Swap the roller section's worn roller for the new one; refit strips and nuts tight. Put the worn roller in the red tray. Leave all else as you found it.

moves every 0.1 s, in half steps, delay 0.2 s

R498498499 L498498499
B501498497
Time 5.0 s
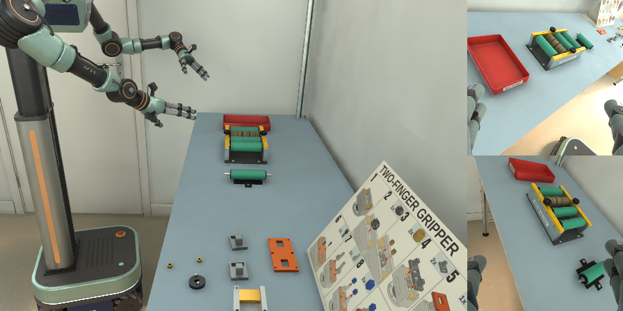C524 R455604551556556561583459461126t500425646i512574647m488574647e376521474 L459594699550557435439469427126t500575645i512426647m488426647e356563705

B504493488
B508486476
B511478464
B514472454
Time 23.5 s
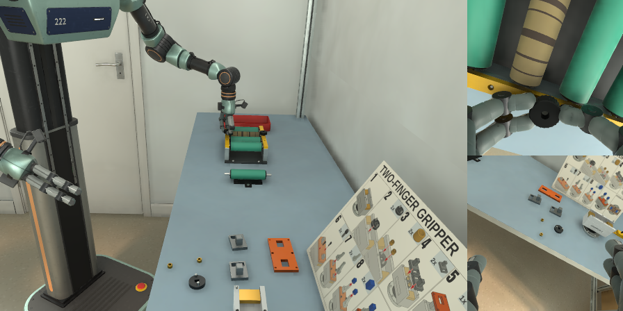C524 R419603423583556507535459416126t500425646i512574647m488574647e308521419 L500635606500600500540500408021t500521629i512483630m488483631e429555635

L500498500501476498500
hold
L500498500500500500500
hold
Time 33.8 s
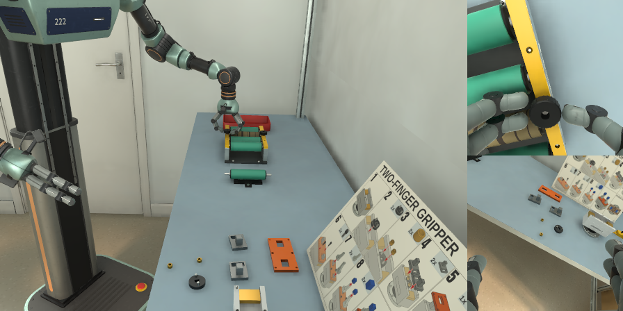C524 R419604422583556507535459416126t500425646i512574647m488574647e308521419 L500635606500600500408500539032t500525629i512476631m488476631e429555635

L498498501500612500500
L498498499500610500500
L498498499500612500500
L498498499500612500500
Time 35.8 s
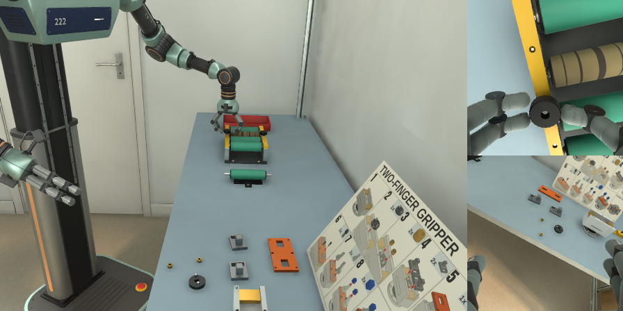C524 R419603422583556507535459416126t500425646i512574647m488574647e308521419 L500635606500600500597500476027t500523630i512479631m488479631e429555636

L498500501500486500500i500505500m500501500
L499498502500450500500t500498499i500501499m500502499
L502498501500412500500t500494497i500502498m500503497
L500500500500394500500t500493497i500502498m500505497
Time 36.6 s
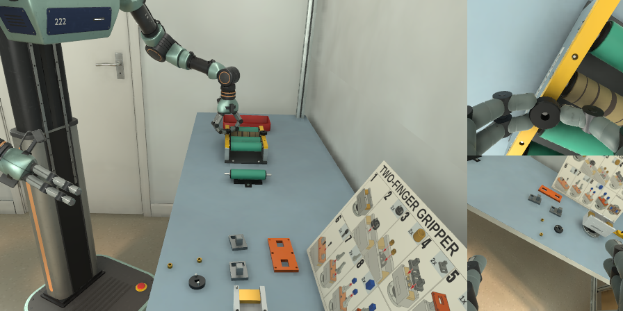C524 R419603422583556507535459416126t500425646i512574647m488574647e308521419 L500635607500600500584500554022t500522629i512484630m488482631e429555636

L500498500500390500500t500492497i500506498m500509497
L499498502500388500500
L499498502500390500500
L499498502500390500500
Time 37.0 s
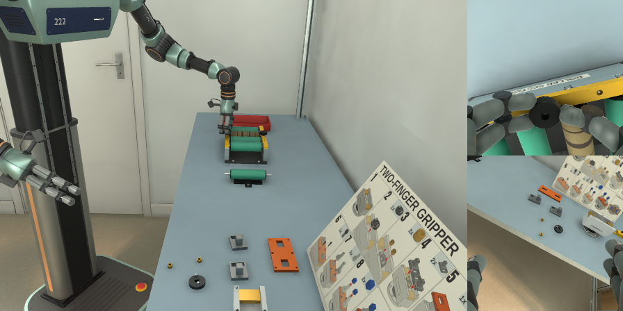C524 R419603422583556507535459416126t500425646i512574647m488574647e308521419 L500635606500600500518500598021t500521629i512484630m488483631e429555636

L499498502500388500500
L499498502500388500500
L499498502500390500500
L499498504500388500500
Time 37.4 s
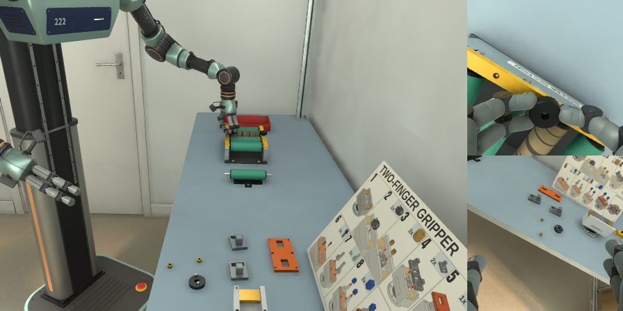C524 R419604422583556507535459416126t500425646i512574647m488574647e308521419 L500635606500600500439500579021t500521629i512484631m488483631e429555636

L499498504500388500500
L499498504500390500500
L499498504500390500500
L497498503498388499500
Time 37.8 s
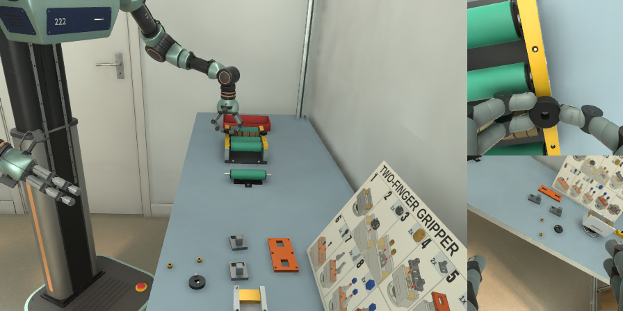C524 R419604422583556507535459416126t500425646i512574647m488574647e308521419 L500635606500600500400500509021t500521629i512484631m488483631e429555635

L497498503498390499500
L497498503500390500500
L497498503500390500500
L498498501500388500500
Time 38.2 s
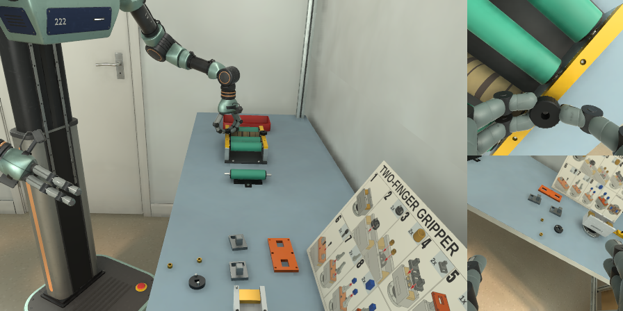C524 R419604422583556507535459416126t500425646i512574647m488574647e308521419 L500635606500600500426500433020t500521629i512484631m488483631e429554636

L498498501500390500500
L498498501498392499500
L498498501498390499500
L498498501500390500500
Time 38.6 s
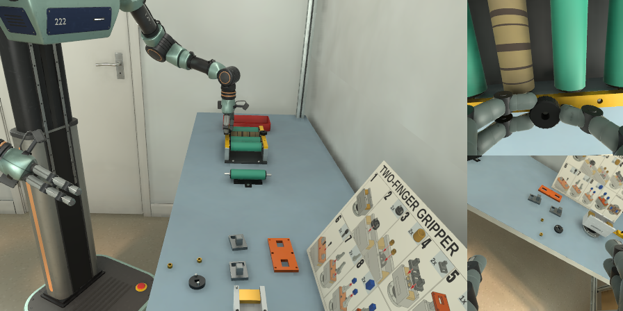C524 R419604422583556507535459416126t500425646i512574647m488574647e308521419 L500635606500600500499500400020t500521629i512484631m488483631e429555635

L498498501500396500500
L498498501500434500500
hold
L498498499t500494497m500507496
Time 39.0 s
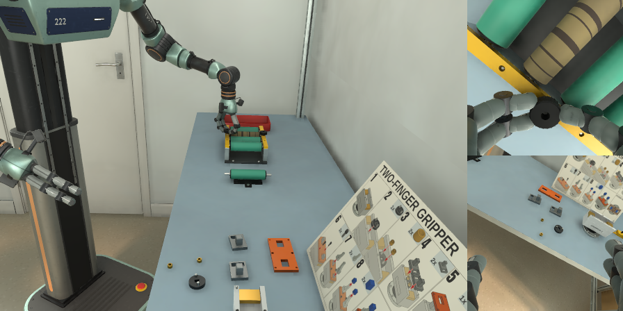C524 R419604422583556507535459416126t500425646i512574647m488574647e308521419 L500635607500600500572500430020t500521629i512484631m488483631e429554636

Lt500495498i500504498m500506497
Lt500496499i500503499m500505498
L498498499500502500500t500498500i500501500m500502500
L498498499500504500500t500501500i500499500m500499500
L498498499500506500500t500502500i500498500m500498500
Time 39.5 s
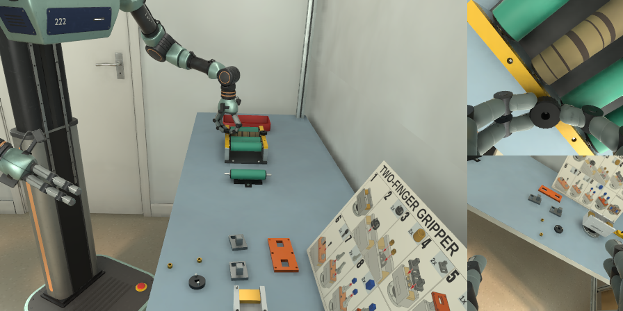C524 R419603423583556507535459416126t500425646i512574647m488574647e308521419 L500635607500600500579500438021t500522630i512484631m488483631e429554636

L498500499500512500500t500503499i500497499m500497499
L498500501500548500500t500504500i500496500m500496500
L498498501500588500500t500503500i500493500m500494500
L499498502500608500500t500501500i500495500m500496500
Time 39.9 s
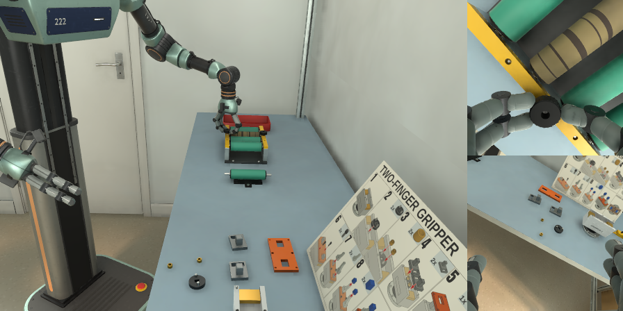C524 R419603422583556507535459416126t500425646i512574647m488574647e308521419 L500635606500600500575500434025t500524630i512482631m488481631e429555636

L499498502500610500500t500499500
L498498501500612500500
L498498501500612500500
L500498500500612500500
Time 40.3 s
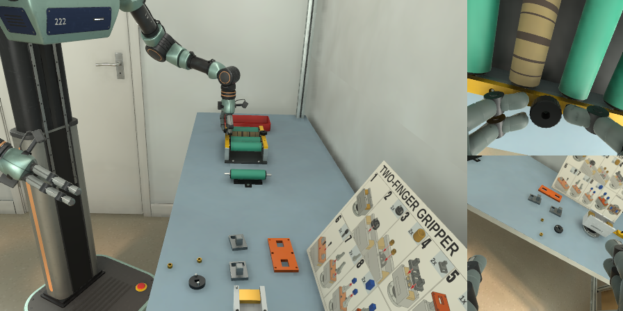C524 R419604422583556507535459416126t500425646i512574647m488574647e308521419 L500635606500600500512500401033t500526630i512476631m488476631e429555636

L500498500500610500500
L498500501500610500500
L498500501500610500500
L498498501500610500500
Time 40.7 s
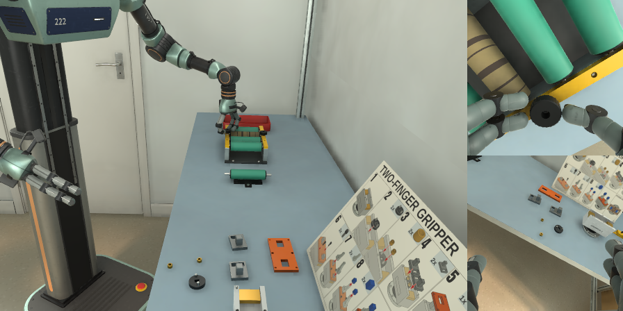C524 R419603422583556507535459416126t500425646i512574647m488574647e308521419 L500635606500600501434500425032t500525630i512476631m488476631e429555636

L500498500498612499500
L500498500500610500500
L498498501500610500500
L498498501500610500500
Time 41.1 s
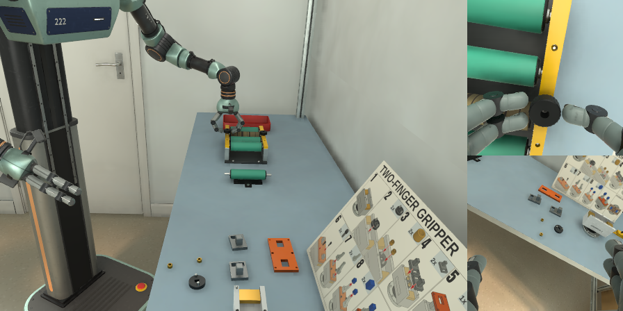C524 R419603422583556507535459416126t500425646i512574647m488574647e308521419 L500635606500600500400500499032t500525630i512476631m488476631e429554636

L499500502500610500500
L500500500500608500500
L498498499500610500500
L498498499500610500500
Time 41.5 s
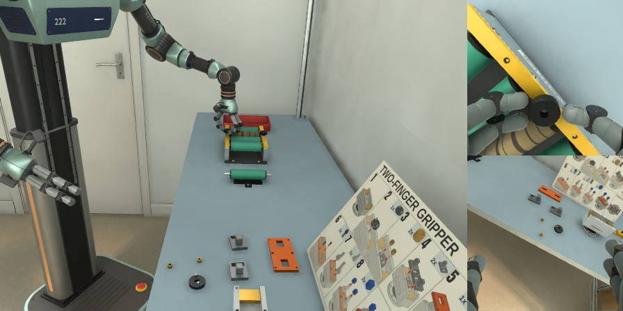C524 R419603422583556507535459416126t500425646i512574647m488574647e308521419 L500635607500600500431500573032t500525630i512476631m488476631e429554636

L498498501500610500500
L498498501500612500500
L499498502500610500500
L499500502500612500500
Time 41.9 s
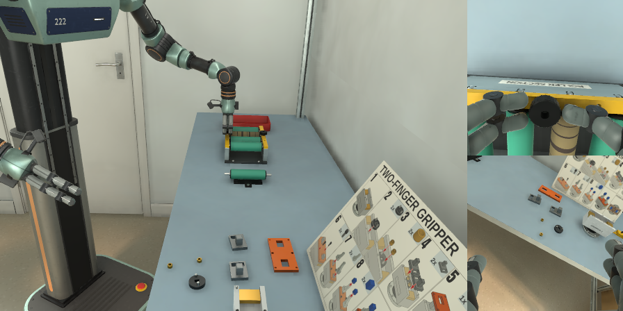C524 R419604422583556507535459416126t500425646i512574647m488574647e308521419 L500635606500600500508500600032t500525630i512476631m488476631e429554636

L498500499500610500500
L498498499500610500500
L498498499501610498500
L499498502501610498500
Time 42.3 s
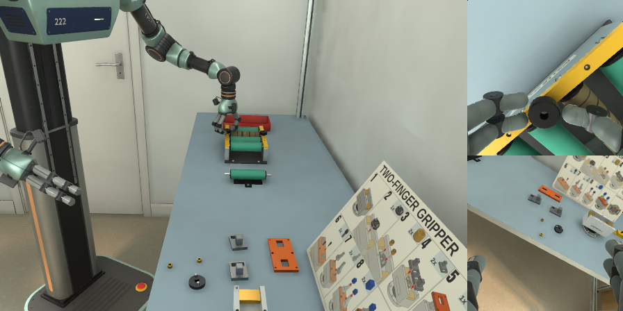C524 R419603422583556507535459416126t500425646i512574647m488574647e308521419 L500635606500600500579500561032t500525630i512476631m488476631e429554636

L498498501500604500500
L499498502500564500500
L499498502500524500500
hold
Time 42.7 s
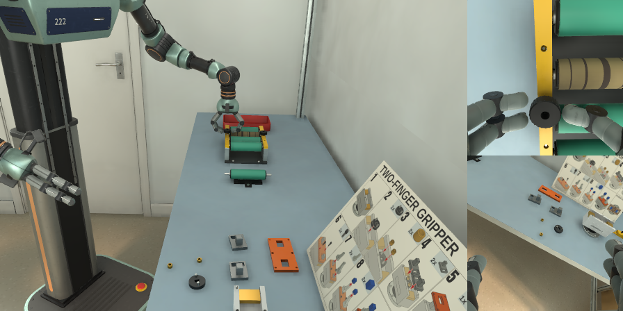C524 R419603422583556507535459416126t500425646i512574647m488574647e308521419 L500635606500600500599500485032t500525630i512476631m488476631e429554636

hold
L498500499500496500500t500495500i500504500m500505500
L498500499500494500500t500494500i500505500
L498500499500494500500i500505500m500506500
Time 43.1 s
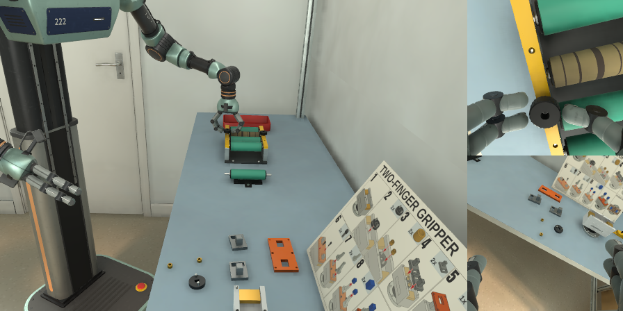C524 R419604422583556507535459416126t500425646i512574647m488574647e308521419 L500635607500600500597500475032t500525630i512476631m488476631e429554636

L498498501500494500500t500501500i500505500m500506500
L498498501500494500500i500505500m500506499
L498500501500488500500i500505500m500500499
L498500501500452500500t500498498i500501499m500502498
